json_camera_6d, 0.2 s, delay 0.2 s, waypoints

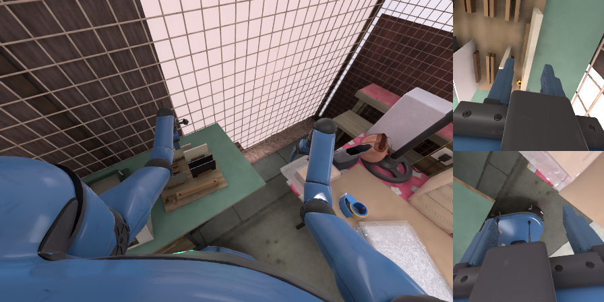R 369 46 806, 0 59 81, 97 19 -14, 94. L -289 -37 962, -1 59 80, -44 -73 53, 41. Base. Camera 903, 0 -59 -81
{"right": {"position": [0.369, 0.046, 0.806], "rotation": [0.241, -0.783, 0.574, 0.971, 0.194, -0.143], "gripper": 0.094}, "left": {"position": [-0.289, -0.037, 0.962], "rotation": [-0.900, 0.346, -0.265, -0.436, -0.727, 0.531], "gripper": 0.041}, "base": [0.000, 0.000, 0.000]}

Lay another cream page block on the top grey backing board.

{"right": {"position": [0.368, 0.046, 0.806], "rotation": [0.241, -0.783, 0.573, 0.971, 0.194, -0.143], "gripper": 0.094}, "left": {"position": [-0.284, -0.039, 0.964], "rotation": [-0.901, 0.348, -0.260, -0.434, -0.728, 0.531], "gripper": 0.041}, "base": [0.000, 0.000, 0.000]}
